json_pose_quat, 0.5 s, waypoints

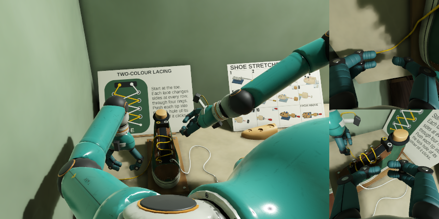R 545 -108 160, 73 37 -57, 55 -82 17, 13, tips 0 -15 129, 12 14 130, -12 14 131. L 584 107 43, -1 0 -100, -67 -75 1, 31, tips 0 25 130, 12 -24 131, -12 -23 130. Base. Camera -125 320 613, 79 -42 -44, -49 -87 -5
{"right": {"position": [0.545, -0.108, 0.160], "rotation": [0.061, -0.835, -0.294, -0.460], "gripper": 0.013, "thumb": [0.000, -0.015, 0.129], "index": [0.012, 0.014, 0.130], "middle": [-0.012, 0.014, 0.131]}, "left": {"position": [0.584, 0.107, 0.043], "rotation": [0.004, 0.934, -0.356, -0.004], "gripper": 0.031, "thumb": [0.000, 0.025, 0.130], "index": [0.012, -0.024, 0.131], "middle": [-0.012, -0.023, 0.130]}, "base": [0.000, 0.000, 0.000]}

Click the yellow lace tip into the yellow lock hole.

{"right": {"index": [0.012, 0.014, 0.131]}, "left": {"position": [0.585, 0.111, 0.044], "rotation": [0.007, 0.649, -0.761, -0.008], "gripper": 0.032, "thumb": [0.000, 0.025, 0.129], "index": [0.012, -0.024, 0.130], "middle": [-0.012, -0.024, 0.130]}}
